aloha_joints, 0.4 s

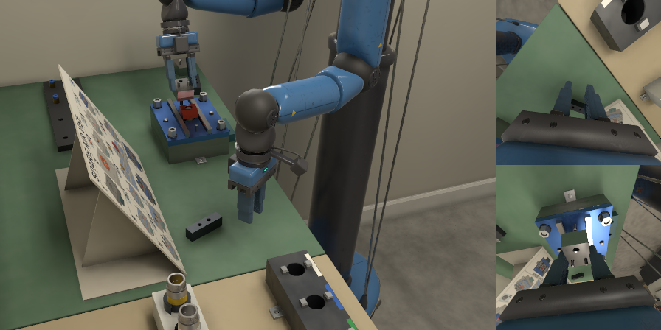R joints 2 -22 127 24 -101 -79, 307 -135 994, 6 40 -91, -99 14 0, 41. L joints 20 -9 111 0 -103 -80, 361 320 952, 0 0 -100, 86 50 0, 27. Torso joints 841. Base. Camera 829 1117 1711, -41 -71 -58, -88 47 4
[0.356, -0.150, 1.946, 0.003, -1.795, -1.399, 0.28, 0.043, -0.385, 2.209, 0.424, -1.763, -1.380, 0.43, 0.841, 0.000, 0.000, 0.000]

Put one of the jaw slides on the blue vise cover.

[0.358, -0.152, 1.947, 0.003, -1.794, -1.400, 0.28, 0.046, -0.394, 2.187, 0.423, -1.739, -1.404, 0.31, 0.841, 0.000, 0.000, 0.000]
